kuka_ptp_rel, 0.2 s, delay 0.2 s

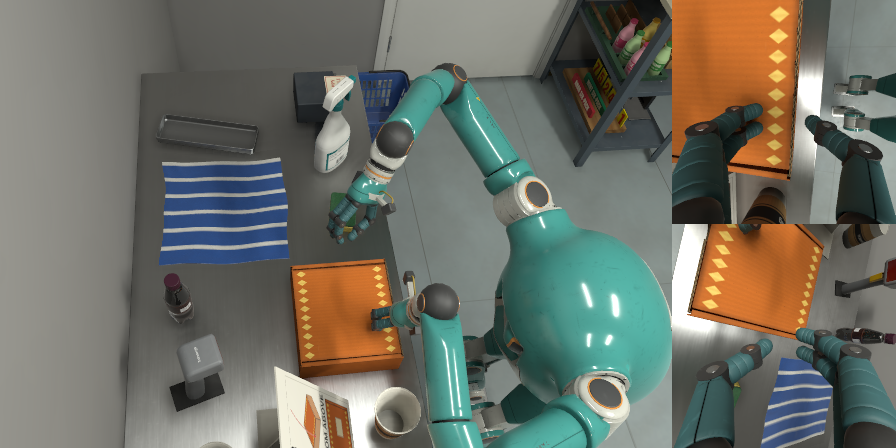R joints 134 93 -75 116 112 -69 35, 507 -180 175, 41 42 -81, 80 25 54, 25, tips 0 -21 145, 12 21 146, -12 21 147. L joints 126 54 -62 117 -79 85 -88, 420 -9 87, 15 -27 -95, -99 1 -16, 46, tips 0 32 145, 12 -31 146, -12 -31 146. Torso joints 367. Base. Camera 698 478 1307, -13 -51 -85, -99 13 7

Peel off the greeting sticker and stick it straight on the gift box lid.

R: PTP_REL {A1 -0.72, A2 8.30, A3 1.13, A4 3.00, A5 2.80, A6 -0.69, A7 -4.34}
R: GRIP(25.9)
L: PTP_REL {A1 1.71, A2 3.98, A3 1.52, A4 -0.74, A5 4.41, A6 1.72, A7 -3.08}
L: SET_middle({middle_x 0.0, middle_y -4.2, middle_z 0.1})
